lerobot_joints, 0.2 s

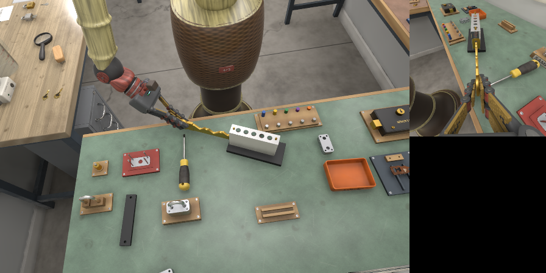R joints 50 34 30 103 57 51 15, 434 -200 54, 33 62 -71, 88 -47 1, 8. Torso joints 347. Base. Camera 902 -130 753, -50 0 -87, 15 98 -9
{"j1.pos": 50.0, "j2.pos": 34.0, "j3.pos": 29.6, "j4.pos": 103.0, "j5.pos": 57.4, "j6.pos": 50.8, "j7.pos": 15.4, "grip.pos": 6, "t1.pos": 346.8, "forward.pos": 0.0, "left.pos": 0.0, "turn_left.pos": 0.0}

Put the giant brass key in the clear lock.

{"j1.pos": 46.8, "j2.pos": 33.5, "j3.pos": 30.6, "j4.pos": 103.6, "j5.pos": 60.9, "j6.pos": 50.0, "j7.pos": 14.9, "grip.pos": 0, "t1.pos": 346.8, "forward.pos": -0.1, "left.pos": 0.0, "turn_left.pos": 0.0}
